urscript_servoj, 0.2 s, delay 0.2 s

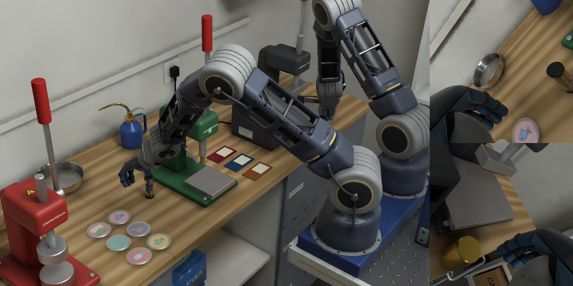R joints 7 41 -25 129 29 -17 14, 572 -396 993, 0 0 -100, 40 -92 0, 64, tips 13 1 104, 18 78 105, 3 78 105, -10 78 102. L joints 29 47 19 104 38 -8 -54, 768 254 1007, 0 0 -100, -100 -9 0, 48, tips 13 -9 104, 18 -69 105, 4 -70 105, -10 -70 102. Torso joints 686. Camera -231 1143 1982, 54 -65 -53, -77 -64 1
servoj([0.1160, 0.7231, -0.4411, 2.2518, 0.5124, -0.3028, 0.2465]) # right
rq_move(53) # right
set_thumb([0.013, 0.001, 0.104]) # right
set_index([0.018, 0.078, 0.105]) # right
set_middle([0.003, 0.078, 0.105]) # right
set_ring([-0.010, 0.078, 0.102]) # right
servoj([0.5092, 0.8215, 0.3389, 1.8235, 0.6594, -0.1454, -0.9498]) # left
rq_move(104) # left
set_thumb([0.013, -0.009, 0.104]) # left
set_index([0.018, -0.069, 0.105]) # left
set_middle([0.004, -0.070, 0.105]) # left
set_ring([-0.010, -0.070, 0.102]) # left
set_torso([0.686])

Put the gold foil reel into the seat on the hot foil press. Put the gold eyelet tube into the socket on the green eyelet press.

servoj([0.1554, 0.8301, -0.4200, 2.1187, 0.5142, -0.2732, 0.2569]) # right
rq_move(52) # right
set_thumb([0.013, 0.001, 0.105]) # right
set_index([0.018, 0.077, 0.105]) # right
set_ring([-0.011, 0.078, 0.102]) # right
servoj([0.4826, 0.9306, 0.3740, 1.6983, 0.6205, -0.0822, -0.9627]) # left
rq_move(103) # left
set_thumb([0.013, -0.008, 0.104]) # left
set_middle([0.003, -0.070, 0.105]) # left
